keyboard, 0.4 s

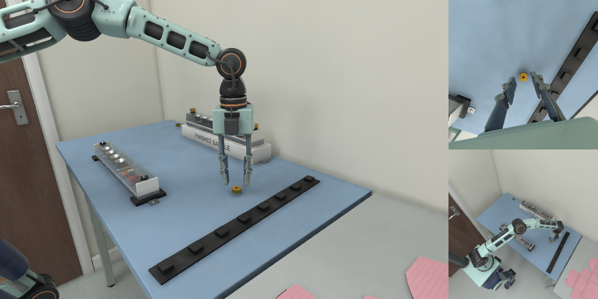R 17 309 638, 0 100 0, 99 0 -17, 40. Base. Camera 355, -2 34 94, 100 4 0

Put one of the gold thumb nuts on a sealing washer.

> f20 s1
